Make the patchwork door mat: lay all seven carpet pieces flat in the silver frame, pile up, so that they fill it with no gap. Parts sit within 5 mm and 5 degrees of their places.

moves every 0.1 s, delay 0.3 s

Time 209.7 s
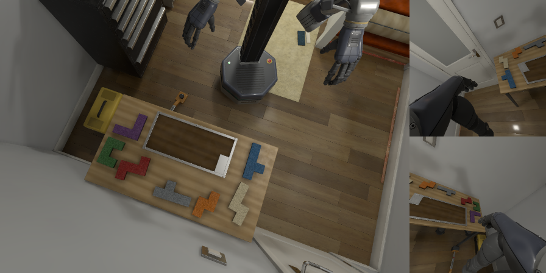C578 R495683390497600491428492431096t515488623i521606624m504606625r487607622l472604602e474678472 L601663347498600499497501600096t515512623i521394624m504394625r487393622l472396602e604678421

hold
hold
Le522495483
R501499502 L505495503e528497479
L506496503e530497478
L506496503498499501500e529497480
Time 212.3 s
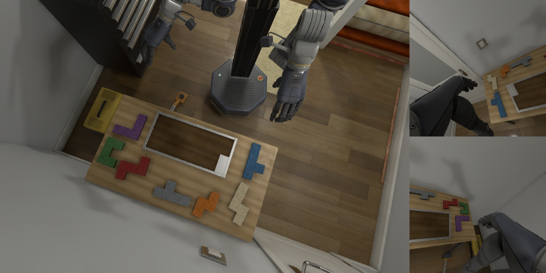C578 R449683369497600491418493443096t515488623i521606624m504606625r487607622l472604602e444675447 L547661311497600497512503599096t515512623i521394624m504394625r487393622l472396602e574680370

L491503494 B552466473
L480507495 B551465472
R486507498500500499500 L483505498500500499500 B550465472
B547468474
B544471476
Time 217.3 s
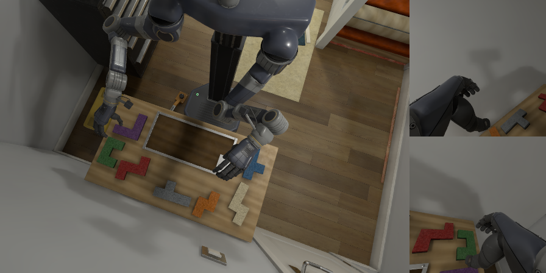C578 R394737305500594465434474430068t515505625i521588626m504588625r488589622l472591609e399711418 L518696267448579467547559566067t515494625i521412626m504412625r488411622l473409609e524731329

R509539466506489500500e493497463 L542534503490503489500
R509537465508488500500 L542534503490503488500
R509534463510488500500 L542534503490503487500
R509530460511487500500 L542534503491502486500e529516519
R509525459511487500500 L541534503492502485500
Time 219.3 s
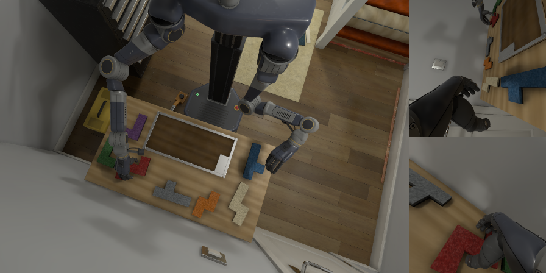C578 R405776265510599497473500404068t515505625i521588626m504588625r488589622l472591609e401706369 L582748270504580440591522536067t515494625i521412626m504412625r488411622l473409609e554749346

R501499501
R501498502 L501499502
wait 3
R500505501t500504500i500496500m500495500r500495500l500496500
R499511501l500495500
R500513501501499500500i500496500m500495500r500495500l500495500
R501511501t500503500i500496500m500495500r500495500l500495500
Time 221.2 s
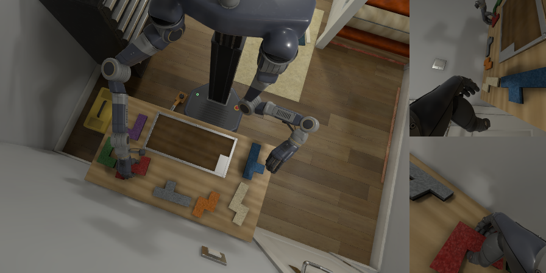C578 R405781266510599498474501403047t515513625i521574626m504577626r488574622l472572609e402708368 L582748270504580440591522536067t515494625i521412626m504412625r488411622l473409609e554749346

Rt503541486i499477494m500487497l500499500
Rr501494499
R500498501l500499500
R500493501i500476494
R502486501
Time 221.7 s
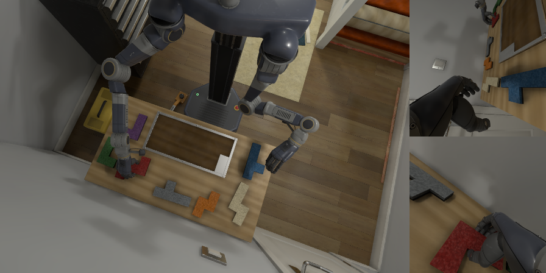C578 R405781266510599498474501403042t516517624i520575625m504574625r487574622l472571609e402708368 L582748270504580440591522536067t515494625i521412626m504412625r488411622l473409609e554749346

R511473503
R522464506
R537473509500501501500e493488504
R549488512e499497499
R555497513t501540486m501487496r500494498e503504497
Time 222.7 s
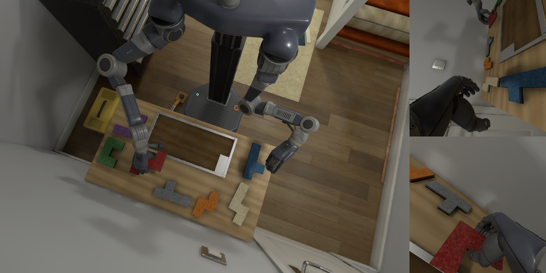C578 R434768272509600497473500404042t517517624i521575625m504574625r487574621l472570609e401706369 L582748270504580440591522536067t515494625i521412626m504412625r488411622l473409609e555749346

R555500513e518510480
R554499513501501500500e521510478
R554499513t500540486e524509476
R554499513e527509476
R554499513e530508476
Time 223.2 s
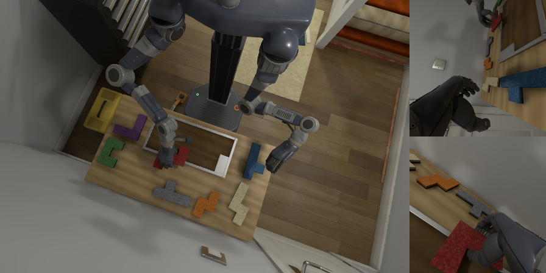C578 R464768279509600497472500404042t517517624i521575625m504574625r487574621l472570609e410712359 L582748270504580440591522536067t515494625i521412626m504412625r488411622l473409609e554749346

R554500513e533507476
R553506513e536508477
R551511512500501500500e539509480
R550513512e541509483
R547512512e539507486
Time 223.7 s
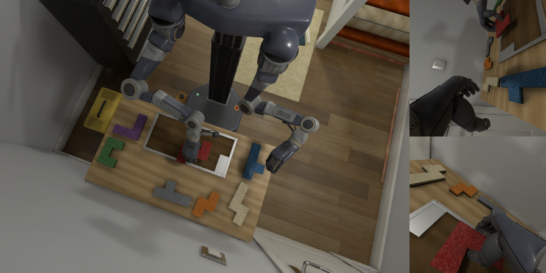C578 R493769286509600498471501404042t516517624i521574625m504574625r487574621l472570609e427716346 L582748270504580440591522536067t515494625i521412626m504412625r488411622l473409609e554749346

R534508509e530504491
R521503506e519502495
R510500503e510500497
R504499502
hold
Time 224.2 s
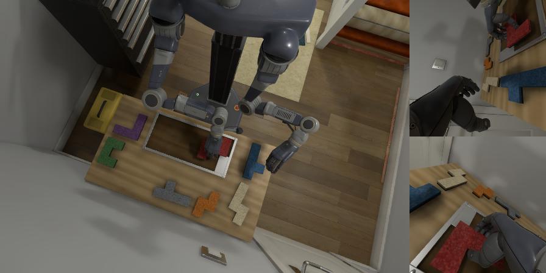C578 R516775291509600498470501405042t516517624i521574625m504574625r487574621l472570609e445719340 L583748270504580440591522536067t515494625i521412626m504412625r488411622l473409609e554749346

hold
hold
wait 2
R498499502
hold
hold
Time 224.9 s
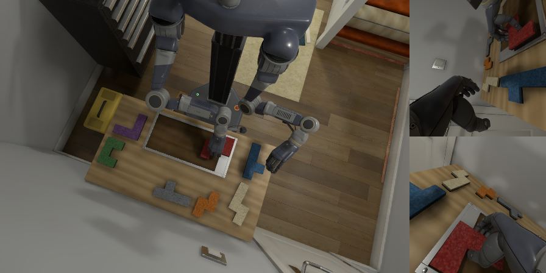C578 R518775292509600498470501405042t516517624i521574625m504574625r487574621l472570609e446719340 L582748270504580440591522536067t515494625i521412626m504412625r488411622l473409609e555749346

hold
R499500501
R499502501
R498504502500500499500
R498505502
R498504502
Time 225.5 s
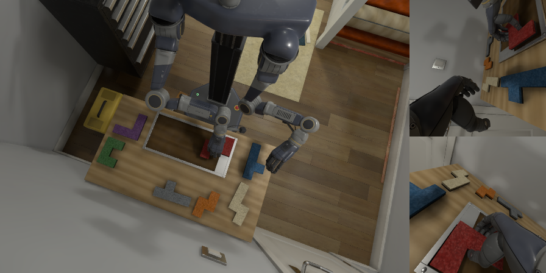C578 R518776292509600498470501405042t516517624i521574625m504574625r487574621l472570609e445720340 L582748270504580440591522536067t515494625i521412626m504412625r488411622l473409609e554749346

R499503502
R499502501
R500503501
R500504501
R501503502
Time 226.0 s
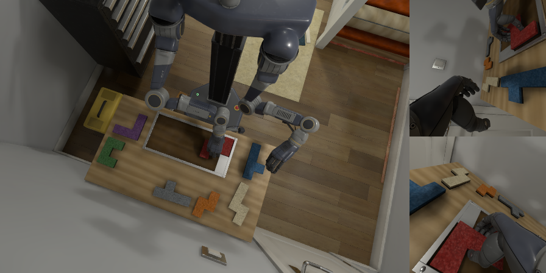C578 R517778292510599498470501405042t516517624i521574625m504574625r487574621l472570609e445721341 L582748270504580440591522536067t515494625i521412626m504412625r488411622l473409609e554749346

R502502501t500540487m501486496r501494499
R501500501
hold
hold
hold
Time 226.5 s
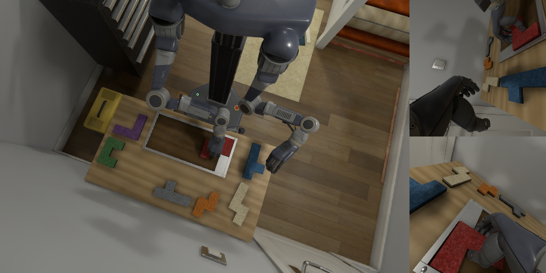C578 R518780292510599498470501405042t515517624i521574625m505574625r488574622l472570609e446722342 L582748270504580440591522536067t515494625i521412626m504412625r488411622l473409609e554749346

R500499502500501499500t500524495i499487498m500492498r500497499
R501499502500502499500t500502500i500499500m500499500r500499500
Rt500499500i500501500m500501500r500501500l500502500
R500499501t500498500i500503500m500503500r500503500l500503500
Rt500498500i500503500m500504500r500504500l500505500
Rt500494499i500507500m500507500r500507500l500510500
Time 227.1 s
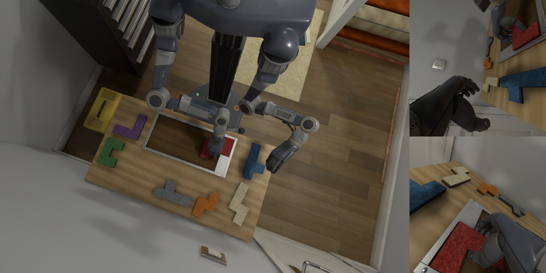C578 R518780292511599498468501405045t515515625i521575626m504575626r488575622l472570609e446722342 L582748270504580440591522536067t515494625i521412626m504412625r488411622l473409609e554749346

Rt500494500i500507500m500506500r500507500l501510500
Rt500497500i500504500r500504500
Rl500504500
Rt500502500l500503500
R499498501
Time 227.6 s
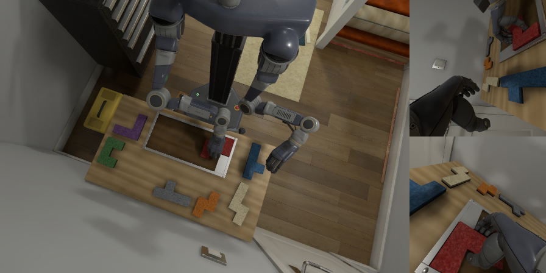C578 R518780292511599498468501405059t515508624i521583626m504583626r488583622l473582609e446722342 L582748270504580440591522536067t515494625i521412626m504412625r488411622l473409609e555749346

R497491502l500501500 L499500502500498502500
R494481503499501500500e493493497 L498501502501495504500
R483470507498504499500e482492500 L496503503503491506500
R471463512497506497500t500496500i500504500m500504500r500505500l500504500e470495507 L496504503505488509500
R462462515495507494500t500495500i500505500m500505500l500502500e461499518 L496504503507488510500
R458464517492507492500r500504500e456501527 L496503503509488510500
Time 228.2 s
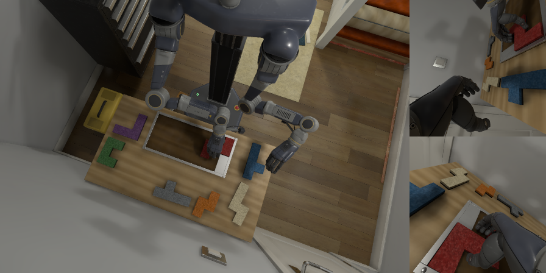C578 R517774293511599497467501405058t515510624i521583626m504583626r488584622l473586609e442720341 L582749270504581442588525541067t515494625i521412626m504412625r488411622l473409609e554750350

R457468518489507491500l500501500e455503535 L496503502510489511500
R457473518488508490500e456504542 L497504502510489511500
R457478518486508491500e458503549 L497504502509489510500
R457483518485508492500e461499554 L497504502509488510500
R454489519486509493500e463494559 L497504503509488510500
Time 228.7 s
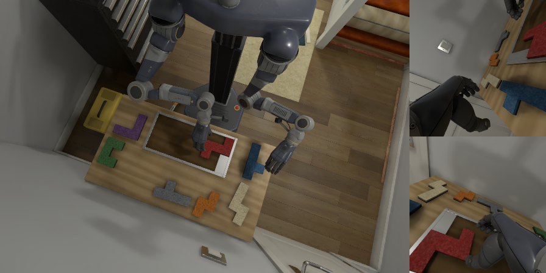C578 R496755300523595480455493411068t515505624i521588626m504588625r488588622l473587610e419721357 L580752271498590456570532563067t515494625i521412626m504412625r488411622l473409609e554751354

R451494520487510494500e467487563 L497505503507487509500
R450497521490510497500e472481559 L496505503505485508500
R450499521494510500500e479477553 L496505504504484508500
R449501520498511502500e483474546 L496505504503484508500
R449500519499511504500e487472542 L496505503502484507500
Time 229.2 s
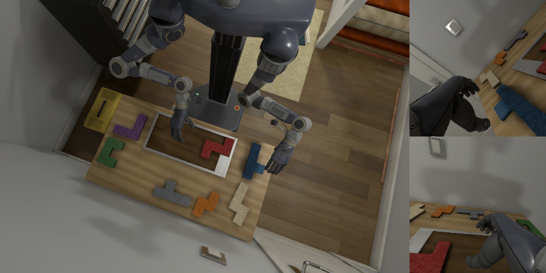C578 R471748309530583453439479424068t515505624i521588626m504588625r488588622l472589609e400716389 L578755273490594469547532582067t515494625i521412626m504412625r488411622l473409609e556752361

R449500519500511504500e491472542 L496506503503483507500
R449500519500511504500e495472541 L496506503503483507500e522493530
R449500519499511504500e499472539 L496505504503483507500
R450500519499511504500 L496505504503483506500
R450500519500510504500 L496505504503483506500
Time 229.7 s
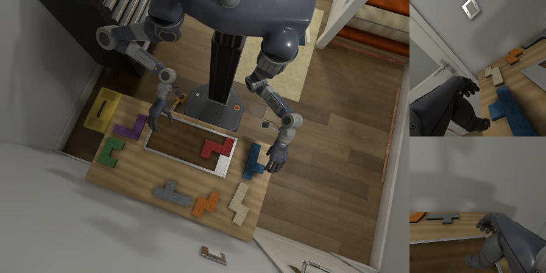C578 R442748319516582444426472439068t515505624i521588626m504588625r488588622l472589609e393701413 L575758274486595471515531594067t515494625i521412626m504412625r488411622l473409609e568750381

R450499519500510505500e508478531 L496505504503483506500
R450499519499511505500e508480527 L496505504503483506500
R451500519499511504500e509483524 L496504503503483505500
R452500518499510503500e509484521 L496504503503482505500
R455499517499510503500e508488516 L496504504503482505500
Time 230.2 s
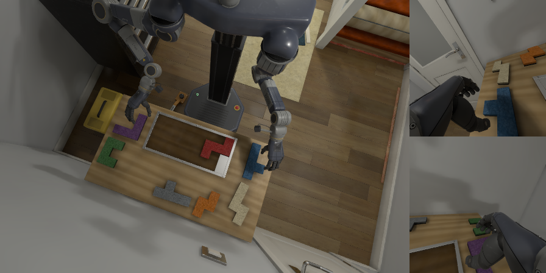C578 R414748328498582442418466454068t515505624i521588626m504588625r488588622l472589609e396688432 L572761276485595472482525595067t515494625i521412626m504412625r488411622l473409609e571747388

R466499513499507503500 L496504504502483505500
R479499508500505502500 L496503503502482504500
R491499504 L496503503502482504500
R497499502 L496503503502482504500
L496504504503482504500
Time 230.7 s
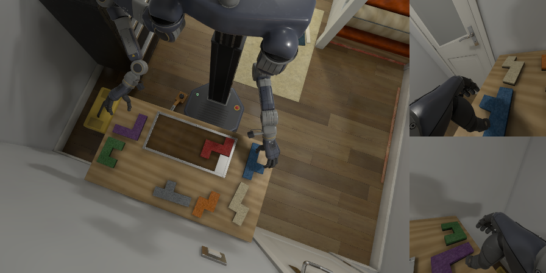C578 R390748336484580442414460469068t515505624i521588626m504588625r488588622l472589609e400682440 L570763278486595471450518585067t515494625i521412626m504412625r488411622l473409609e571747388

L496504504504483503500
L496505503505483501500
L496505502507484500500
L496507502509484500500
L496509502510484500500
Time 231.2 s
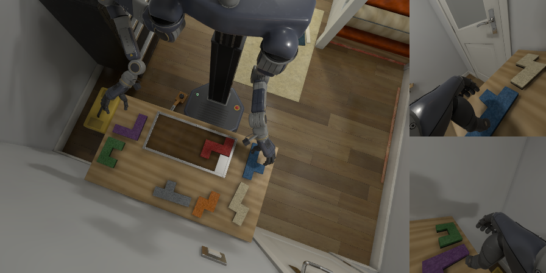C578 R388748337483580443413460470068t515505624i521588626m504588625r488588622l472589609e400682440 L567765279489595472424510564067t515494625i521412626m504412625r488411622l473409609e569749381

L496512501509485500500
L497513502508487500500
L498513502506490500500
L499513502504494500500
L500509501
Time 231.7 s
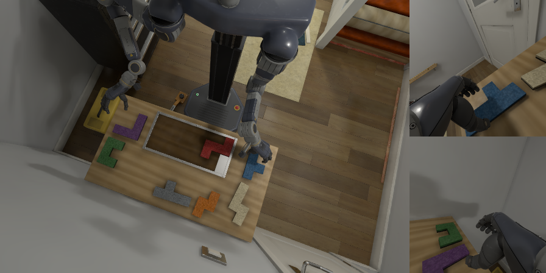C578 R388748337483580443413460470068t515505624i521588626m504588625r488588622l472589609e400682440 L565770281496599485408502539067t515494625i521412626m504412625r488411622l473409609e563752367

L501504500
L501502500
hold
hold
hold
